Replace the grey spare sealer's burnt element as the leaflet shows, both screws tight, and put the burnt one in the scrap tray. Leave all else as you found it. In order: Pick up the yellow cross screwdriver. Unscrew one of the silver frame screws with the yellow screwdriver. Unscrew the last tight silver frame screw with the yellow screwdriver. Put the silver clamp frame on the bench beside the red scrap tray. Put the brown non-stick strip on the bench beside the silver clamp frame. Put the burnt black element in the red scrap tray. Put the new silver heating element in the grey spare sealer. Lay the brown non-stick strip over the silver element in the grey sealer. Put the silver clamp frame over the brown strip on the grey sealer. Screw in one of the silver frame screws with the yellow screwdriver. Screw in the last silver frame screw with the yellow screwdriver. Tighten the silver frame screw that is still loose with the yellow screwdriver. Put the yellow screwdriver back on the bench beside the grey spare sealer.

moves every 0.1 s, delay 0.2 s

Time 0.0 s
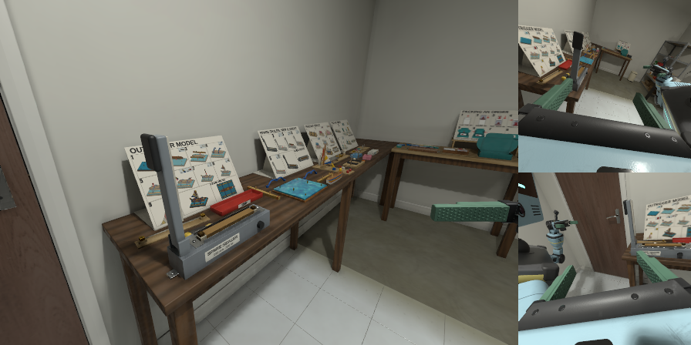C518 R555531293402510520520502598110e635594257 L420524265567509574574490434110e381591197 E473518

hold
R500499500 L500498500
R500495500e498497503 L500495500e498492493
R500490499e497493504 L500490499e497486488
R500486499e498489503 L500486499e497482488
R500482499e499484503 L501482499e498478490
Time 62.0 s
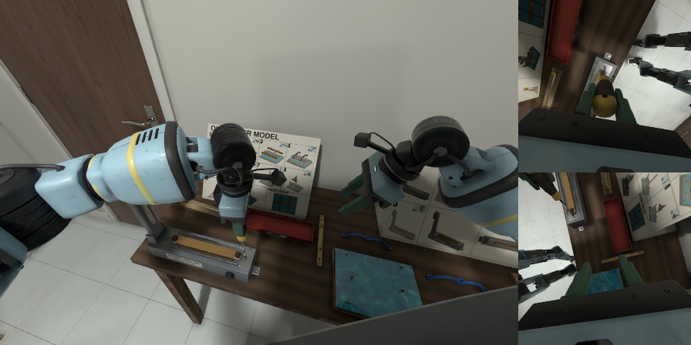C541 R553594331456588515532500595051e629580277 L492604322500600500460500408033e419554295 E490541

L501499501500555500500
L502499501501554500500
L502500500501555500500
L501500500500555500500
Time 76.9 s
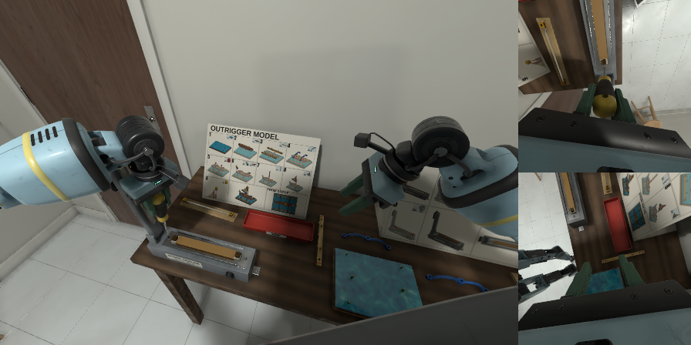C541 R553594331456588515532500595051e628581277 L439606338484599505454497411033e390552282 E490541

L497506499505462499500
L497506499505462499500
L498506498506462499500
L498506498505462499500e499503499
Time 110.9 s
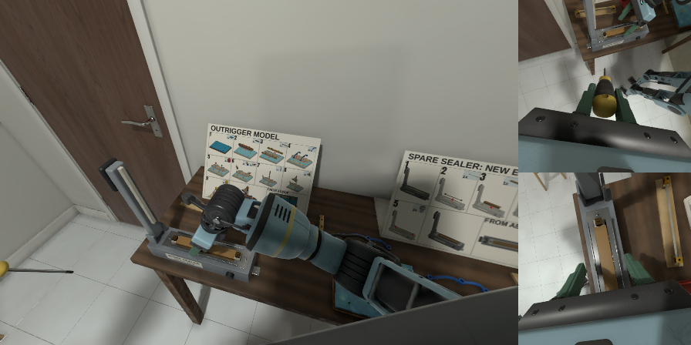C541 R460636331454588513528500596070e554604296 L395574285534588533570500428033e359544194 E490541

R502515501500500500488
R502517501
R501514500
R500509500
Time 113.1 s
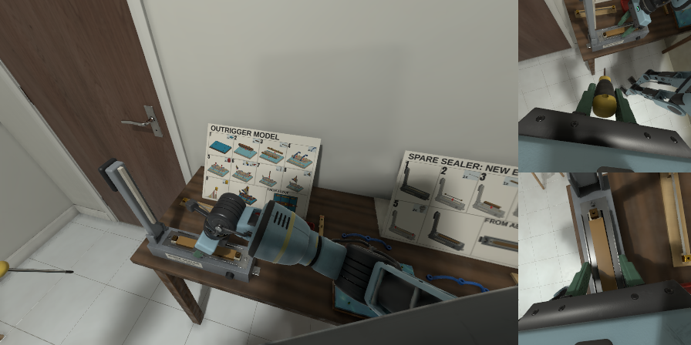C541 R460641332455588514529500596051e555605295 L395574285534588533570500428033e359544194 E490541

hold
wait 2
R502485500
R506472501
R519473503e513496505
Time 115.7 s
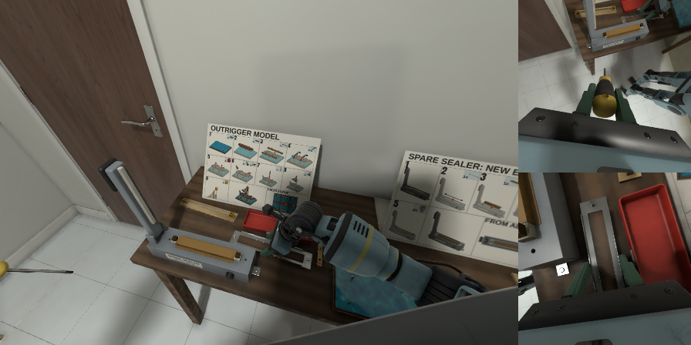C541 R509658339456588516534500594051e594609282 L395574285534588533570500428033e359544193 E490541

R500501500
R500502500
hold
hold
R500503501500500500515
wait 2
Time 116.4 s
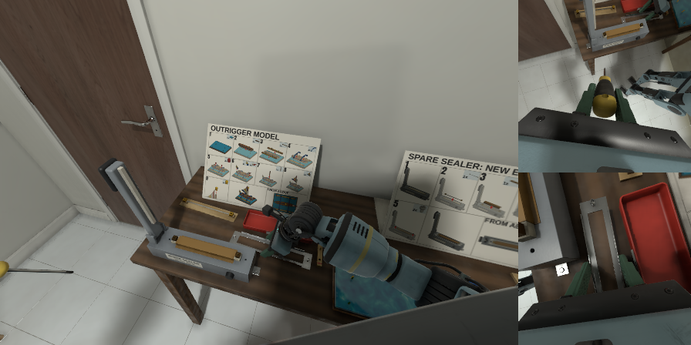C541 R509658339456588516534500594058e594609282 L395574285534588533570500428033e359544194 E490541

R500500500500500501493
hold
hold
hold
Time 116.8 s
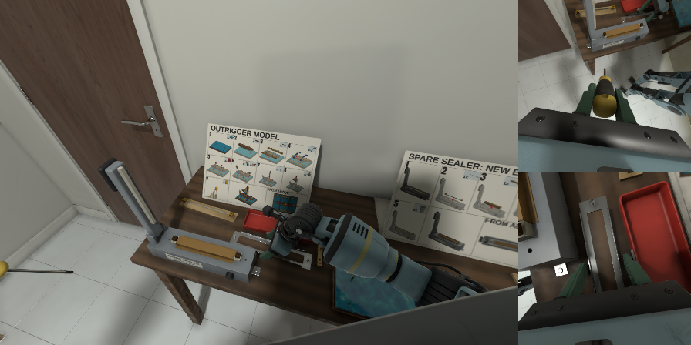C541 R509658339455588516534500594059e594609282 L395574285534588533570500428033e359544193 E490541

hold
R500488500
R499467500
R494453499
R487452497500500499500
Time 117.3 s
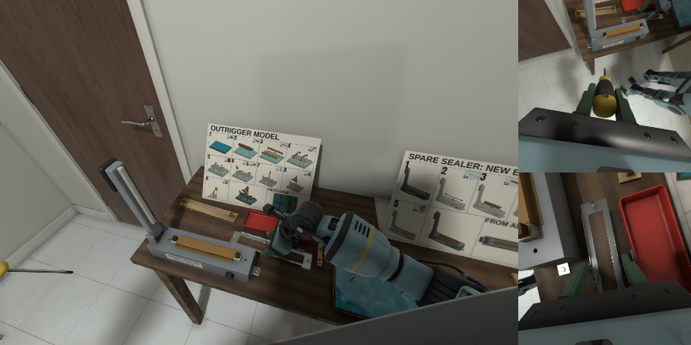C541 R509652339455588516534500594059e595608283 L395574285534588533570500428033e359544193 E490541

R476458496500499499495
R464469495500498500500
R456481493500498500494
R452491492500498500500
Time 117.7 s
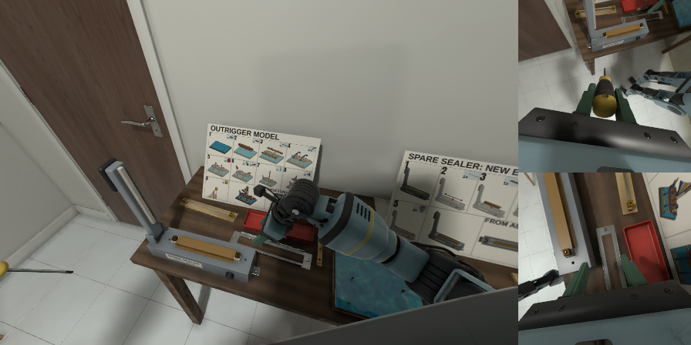C541 R499634337455588516533500594054e588604291 L395574285533588533570500428033e359544194 E490541

R449496492500498500496
R448498492e453500505
R450501492500498500495e455500502
R453505492
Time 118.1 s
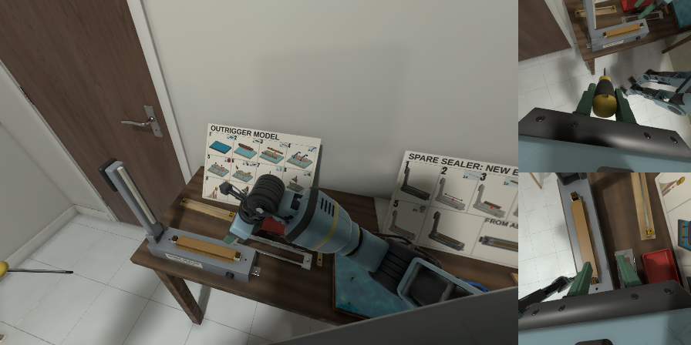C541 R477631334455588514530500595047e569604296 L395574285533588533570500428033e359544194 E490541

R462510494500499500500
R475513497
R488514498
R495508498
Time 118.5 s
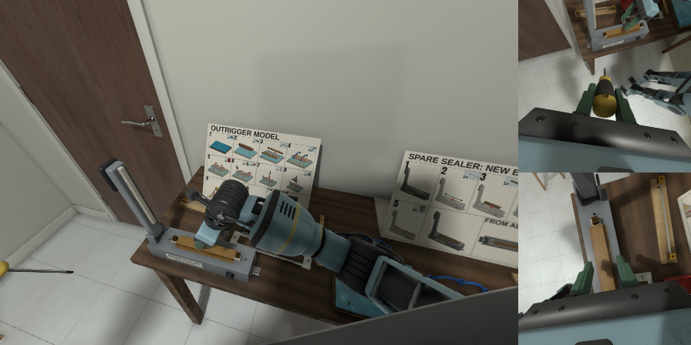C541 R460635332455588513529500596042e554603296 L395574285534588533570500428033e359544194 E490541

R499501500
hold
hold
hold
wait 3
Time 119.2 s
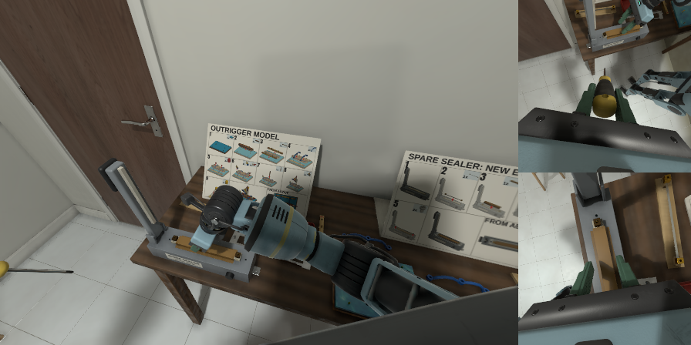C541 R459637332455588513529500596042e553604295 L395574285534588533570500428033e359544194 E490541

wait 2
R500506500500500500495
R500512500500499500492
R500514500
R500512500
R500508500
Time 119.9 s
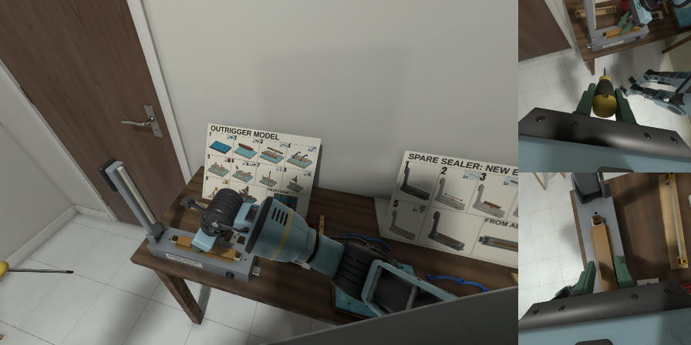C541 R459642332455588513528500596034e554605294 L395574285534588533570500428033e359544194 E490541

hold
hold
R500500500500500500493
hold
hold
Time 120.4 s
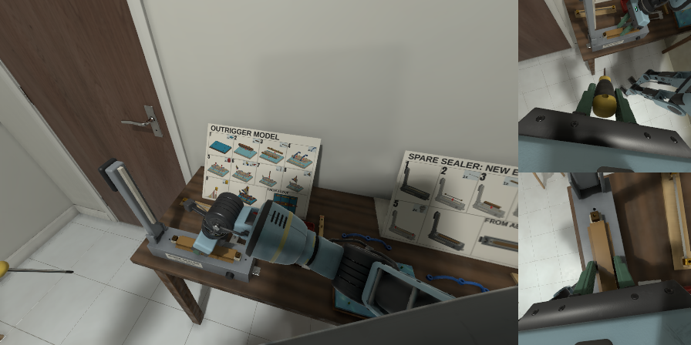C541 R459643332455588513528500596034e554605294 L395574285534588533570500428033e359544194 E490541

hold
R500500500500501500473
hold
hold
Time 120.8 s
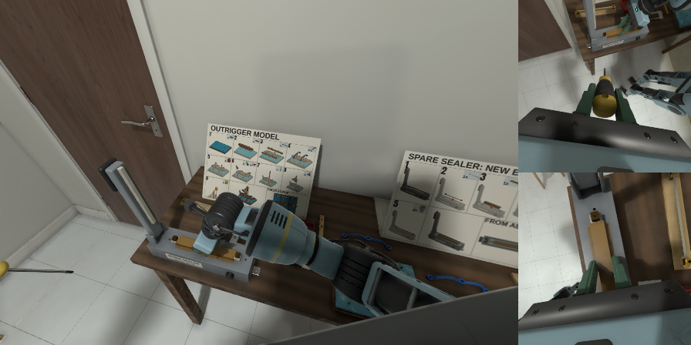C541 R459643332455588513528500596026e554605294 L395574285534588533570500428033e359544194 E490541

hold
R501486499
R505473498
R516474495500500500500
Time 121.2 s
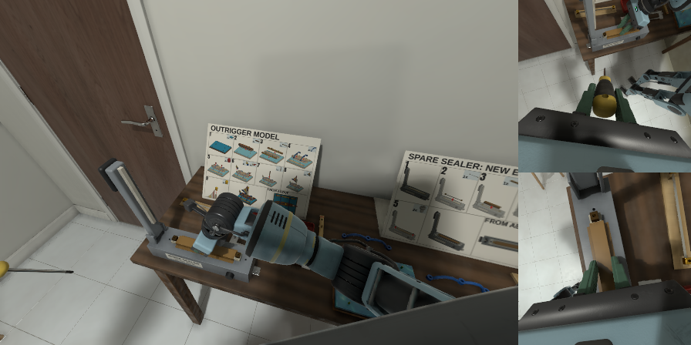C541 R459641332455588513528500596025e554605294 L395574285534588533570500428033e359544193 E490541

R529482491
R540490486e536508494
R546495485e542510489
R548499484
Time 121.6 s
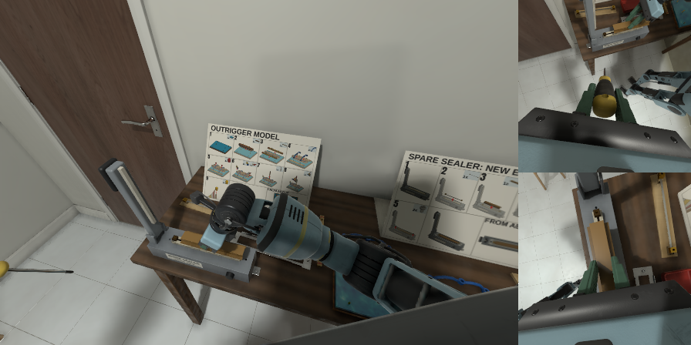C541 R470632328455588514529500596025e565606295 L395574285534588533570500428033e359544194 E490541

R548501483
R548501483500499500500
R548501483
R548501484
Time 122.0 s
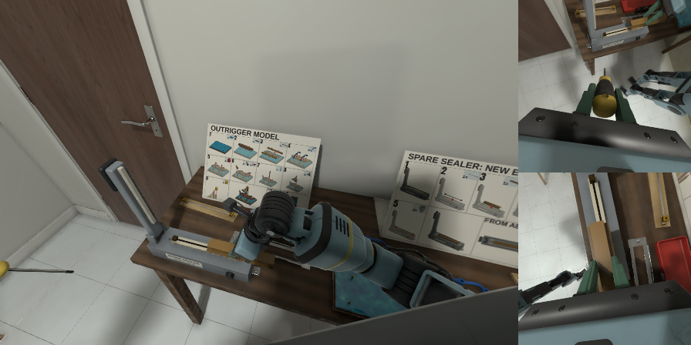C541 R491632320454588514528499596025e585608288 L395574285534588533570500428033e359544194 E490541

R548502484
R547505484
R544510484
R535520487
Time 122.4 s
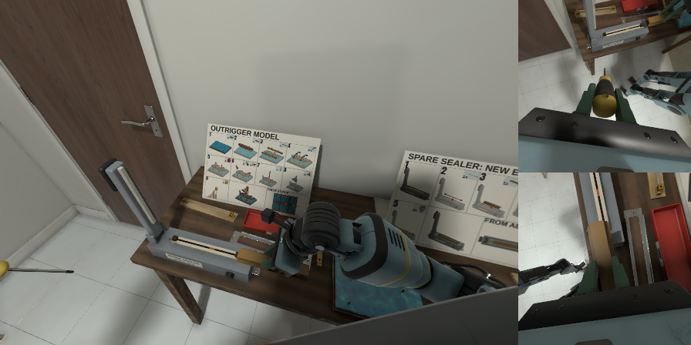C541 R512633313454588514528499596025e607604278 L394574285534588533570500428033e359544194 E490541

R525530492
R513537496
R505539499
R500530500
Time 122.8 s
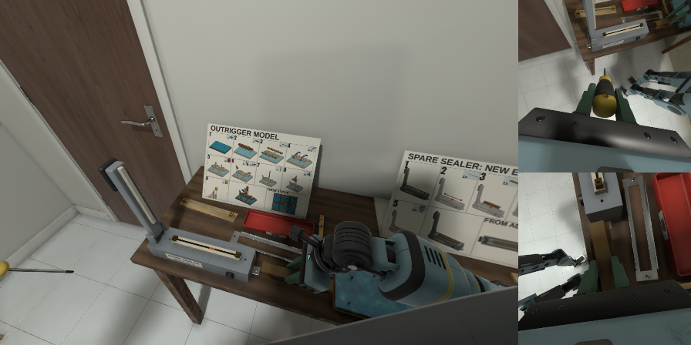C541 R524645309454588513528500596025e618601268 L394574285534588533570500428033e359544194 E490541

R500520500
R500513500
R500510500
R500508500
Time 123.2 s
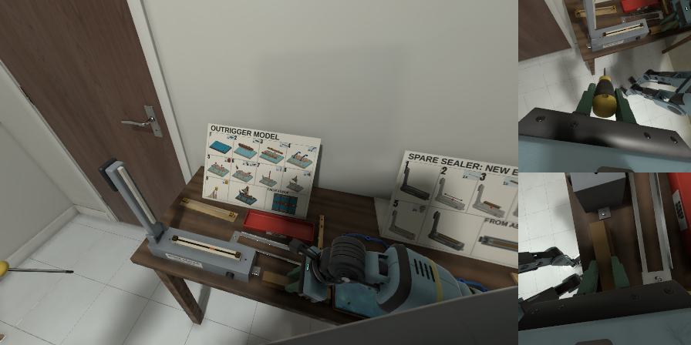C541 R524655309454588514528500596025e617604265 L395574285534588533570500428033e359544194 E490541

R500507500
R500504500
R500502500
hold
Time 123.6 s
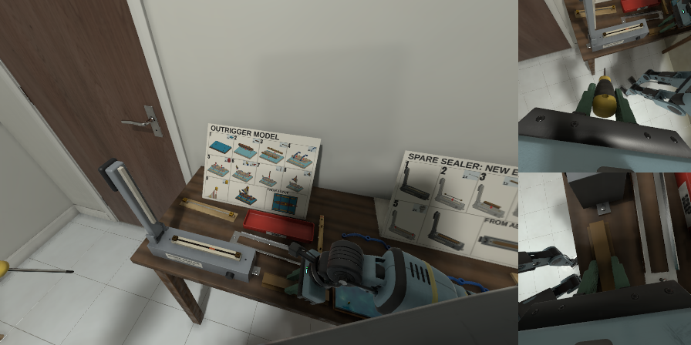C541 R524657309455588513528500596025e617605265 L395574285534588533570500428033e359544194 E490541

hold
R500501500500500500514
hold
hold
R500500500500500500495
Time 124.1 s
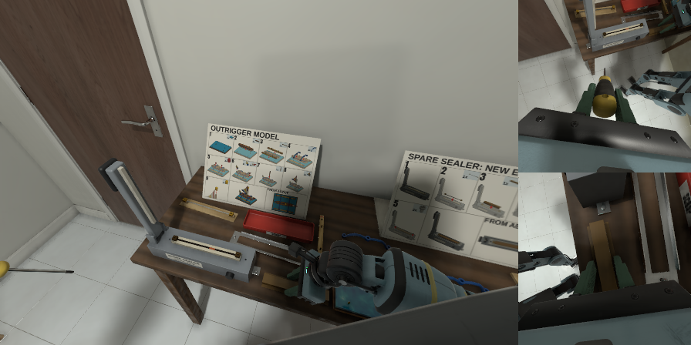C541 R524658309455588513528500596039e617605265 L395574285534588533570500428033e359544194 E490541

hold
hold
R499488501
R499466501
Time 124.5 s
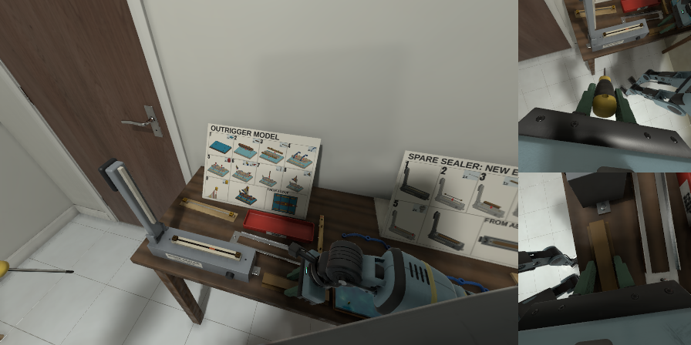C541 R524658309455588513528500596034e617605265 L395574285534588533570500428033e359544194 E490541

R495452502
R488450504
R478457509500500500503
R467467513
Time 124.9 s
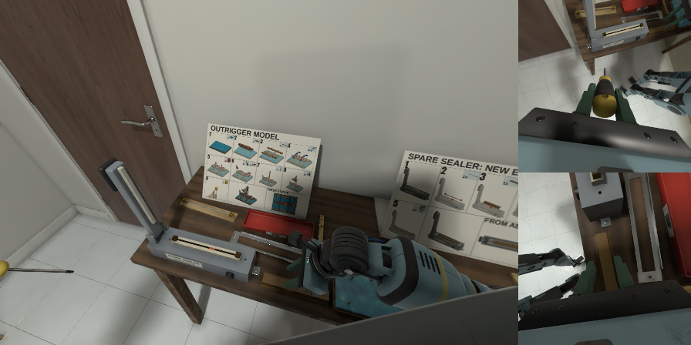C541 R521640310454588514528500596034e616602271 L394574285533588533570500428033e359544194 E490541

R457478516500500500495
R452490518
R452499519500500500496
R454504518
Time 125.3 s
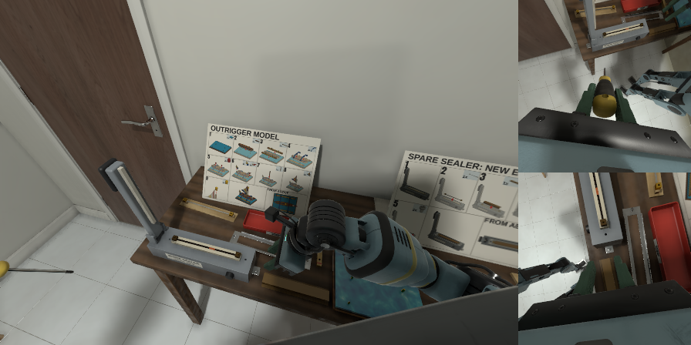C541 R501630318454588513528500596030e598606284 L395574285533588533570500428033e359544194 E490541

R463510514
R475515510
R488515505
R496507502
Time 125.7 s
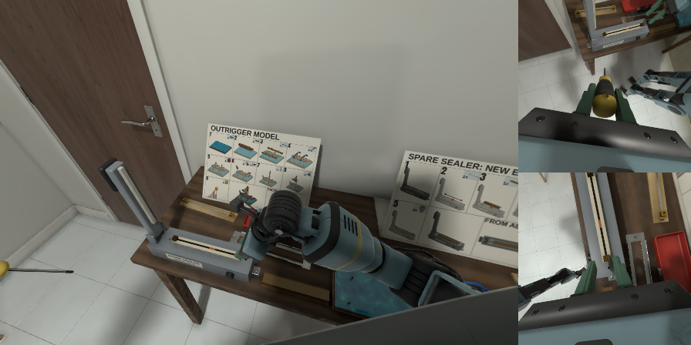C541 R488634323455588513528500596030e582608290 L395574285533588533570500428033e359544194 E490541

R500502500
hold
hold
hold
hold
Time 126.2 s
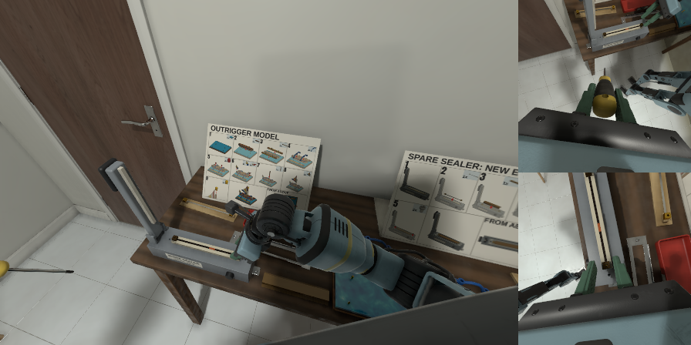C541 R487636324454588513528500596030e581608289 L394574285534588533570500428033e359544194 E490541

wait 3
R500505500500500500490
R500511500
R500513500
R500512501
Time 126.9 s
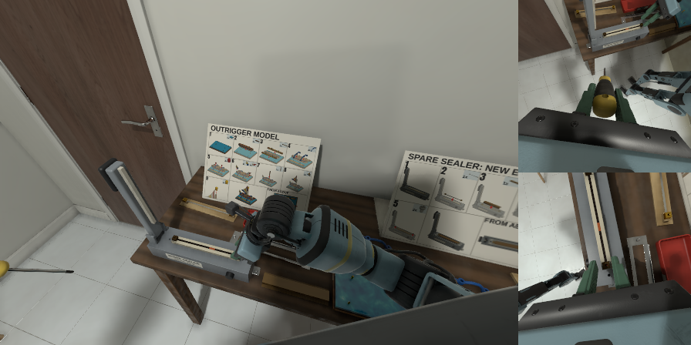C541 R487638324454588513528500596020e581609289 L394574285534588533570500428033e359544194 E490541

R500507501
hold
hold
R500500500500501500495
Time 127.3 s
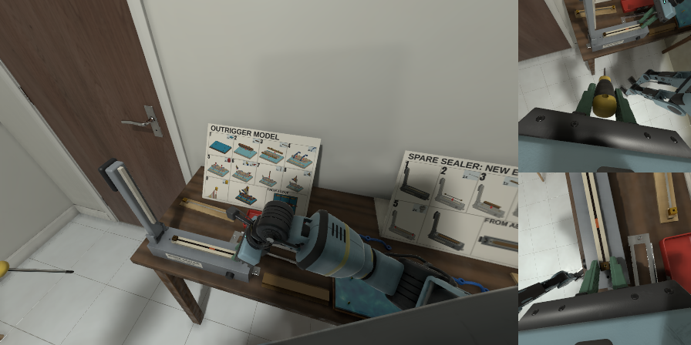C541 R487641324454588513528500596020e581610288 L395574285534588533570500428033e359544194 E490541

hold
hold
hold
R500500499500499500485
hold
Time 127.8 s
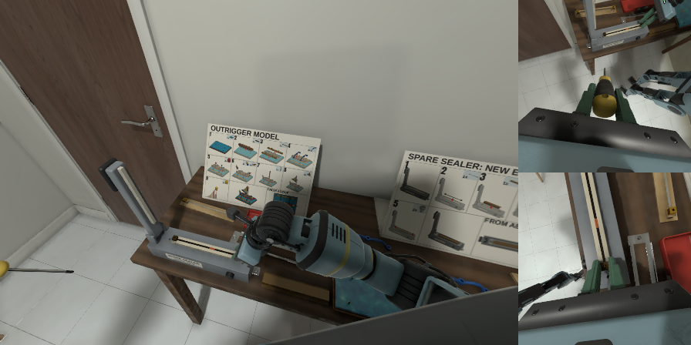C541 R487641324454588514529500596015e581610288 L395574285534588533570500428033e359544194 E490541

hold
R500500500
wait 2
R500496500
R500492500
R500491500500500500500
R500492500
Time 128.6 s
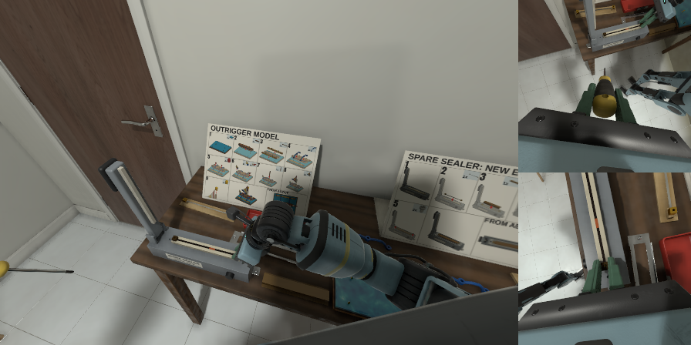C541 R487640324455588514528500596013e581609288 L395574285534588533570500428033e359544194 E490541

R500495500
R500498500
hold
hold
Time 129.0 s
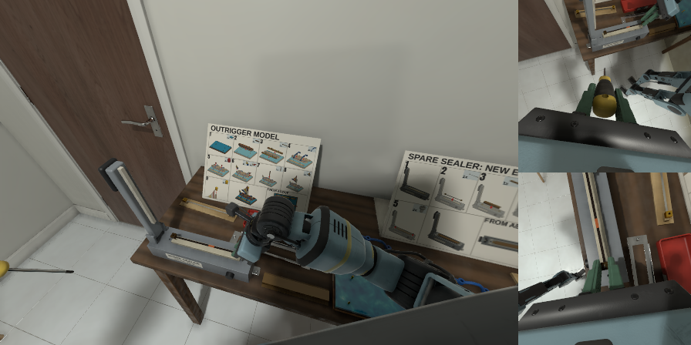C541 R487637324455588513528500596013e581609289 L395574285534588533570500428033e359544194 E490541

R505492503
R513484507
R525485513
R534491518
R540495521
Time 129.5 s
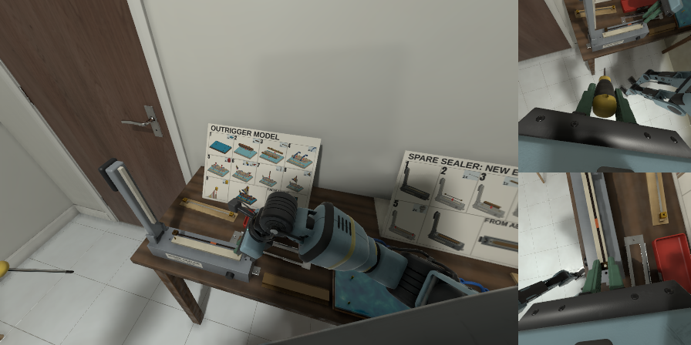C541 R491633326454588514528500596013e586606290 L395574285534588533570500428033e359544194 E490541

R543498522e530491494
R544500523
R544500523500499500500
R543500523
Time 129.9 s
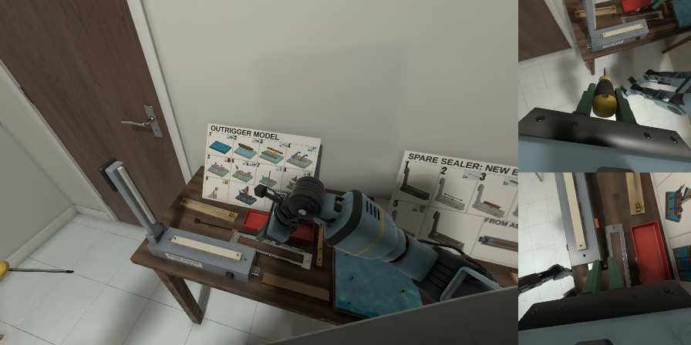C541 R509631335454588513528500596013e599601288 L394574285534588533570500428033e359544194 E490541

R544501523
R544504523
R542508523
R534515518
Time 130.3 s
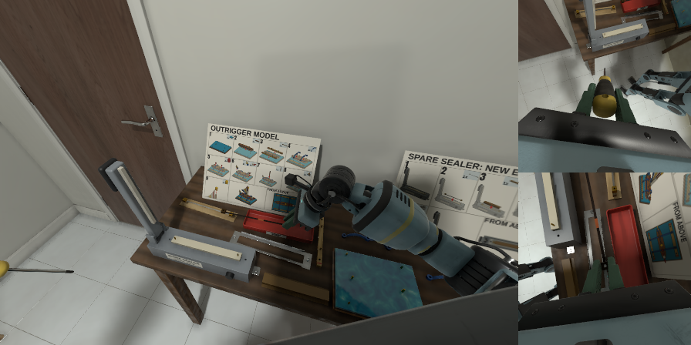C541 R528631345454588513527500596013e610596285 L395574285534588533570500428033e359544194 E490541

R526522514
R516528509
R508529504
R503519501
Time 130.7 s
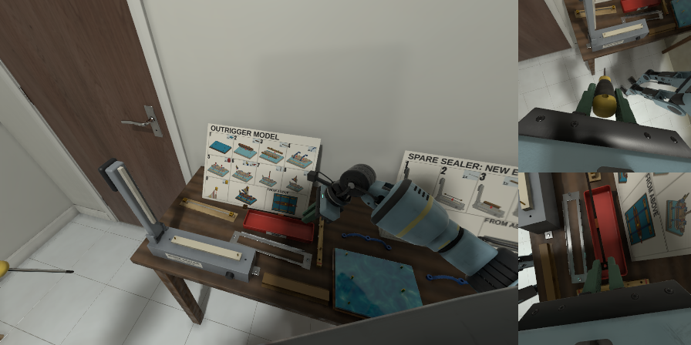C541 R542639352454588513527500596013e613595283 L394574285534588533570500428033e359544194 E490541

R501506500500500500500
hold
hold
R499500500
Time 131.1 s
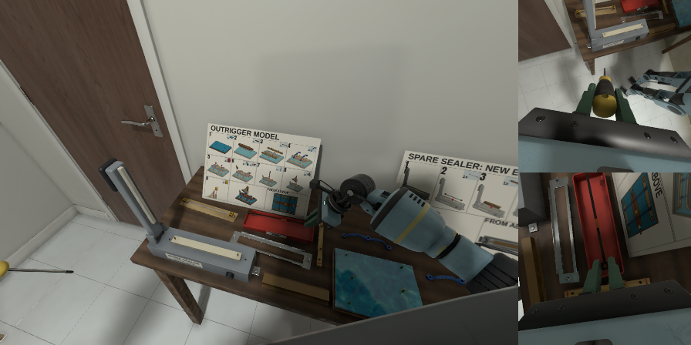C541 R544646353454588513527500596013e613596282 L395574285534588533570500428033e359544194 E490541

hold
R499500500
hold
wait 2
R501510499
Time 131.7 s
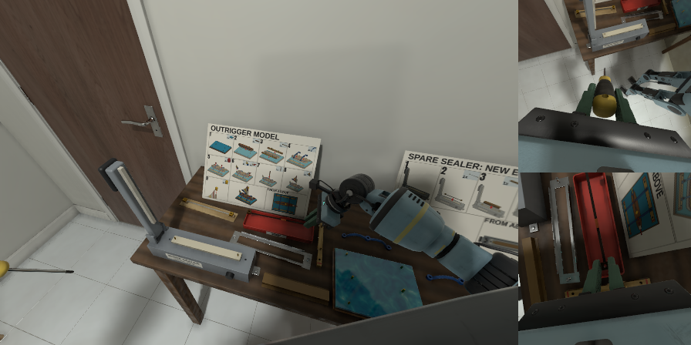C541 R543646353454588513527500596013e612596282 L395574285534588533570500428033e359544194 E490541

R502519499
R501520499
R501513500
R501510500
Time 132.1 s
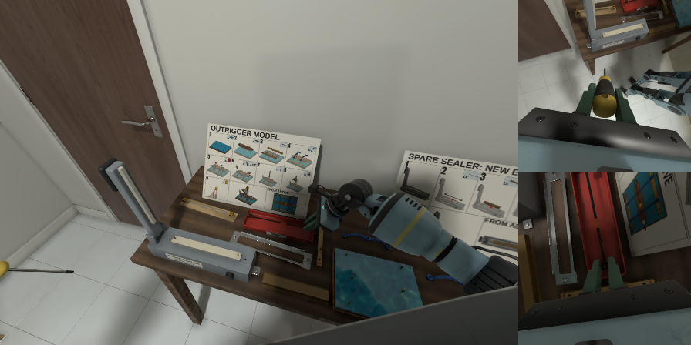C541 R544652352454588513527500596013e611598281 L395574285534588533570500428033e359544194 E490541

R500508500
R500508500
R500508500
hold
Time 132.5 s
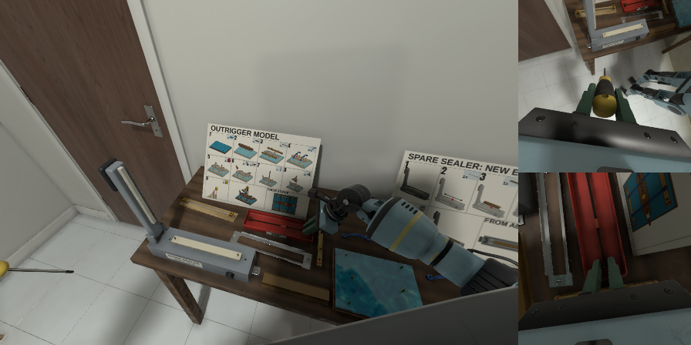C541 R544656352454588513527500596013e611599281 L395574285534588533570500428033e359544194 E490541

R499501500
hold
R500500500
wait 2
R501500500
hold
R501500500
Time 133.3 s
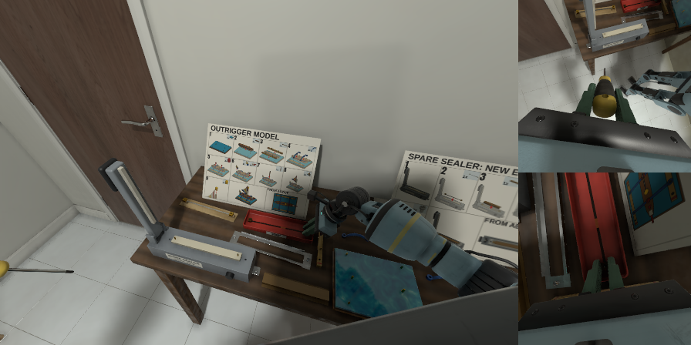C541 R544657352454588513527500596013e610600280 L394574285534588533570500428033e359544194 E490541

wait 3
R500501500
R500502500
hold
hold
R500502500500500500514
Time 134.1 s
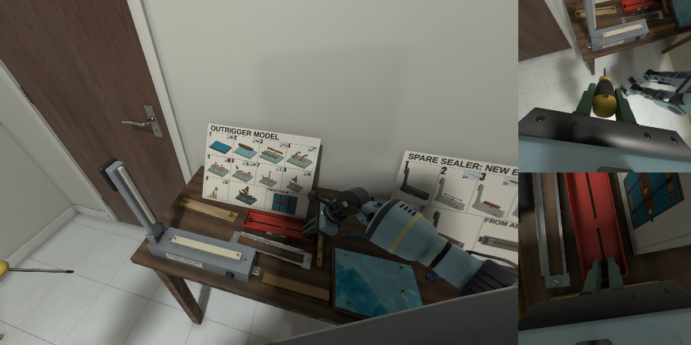C541 R544657352454588513527500596013e610600281 L394574285534588533570500428033e359544194 E490541

hold
hold
R500501500500500500494
hold
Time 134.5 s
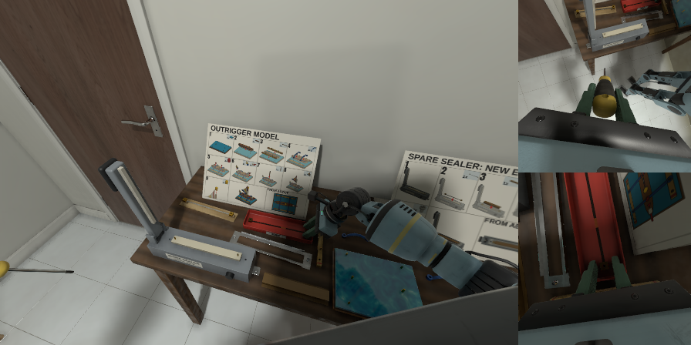C541 R544657352454588513527500596027e610600280 L395574285534588533570500428033e359544194 E490541

hold
R500492500
R499477500
R491468503500500500500
